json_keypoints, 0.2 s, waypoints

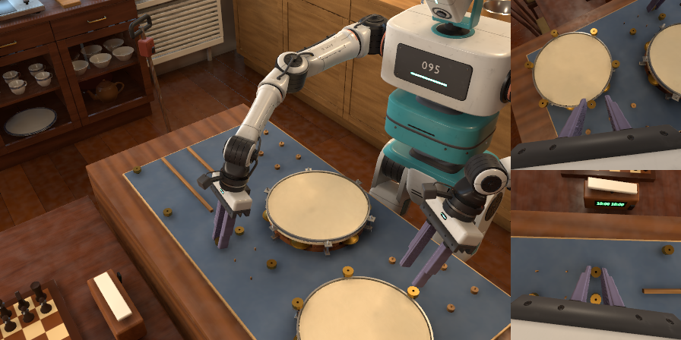R 706 -195 28, 27 -8 -96, -28 -96 0, 24. L 536 238 116, 35 -20 -91, -50 -86 0, 44. Base. Camera 1224 536 953, -52 -58 -62, -72 69 -5
{"right": {"points": [673.3, -185.3, 143.3, 711.7, -174.2, 28.1, 699.4, -216.1, 28.2]}, "left": {"points": [494.3, 262.2, 225.7, 520.3, 210.0, 116.1, 552.6, 265.3, 116.2]}, "base": [0.0, 0.0, 0.000]}

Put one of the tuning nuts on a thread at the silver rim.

{"right": {"points": [674.0, -185.8, 158.5, 710.3, -179.1, 43.1, 700.8, -211.3, 43.1]}, "left": {"points": [494.6, 261.3, 226.0, 520.4, 209.5, 116.1, 552.5, 264.9, 116.2]}}
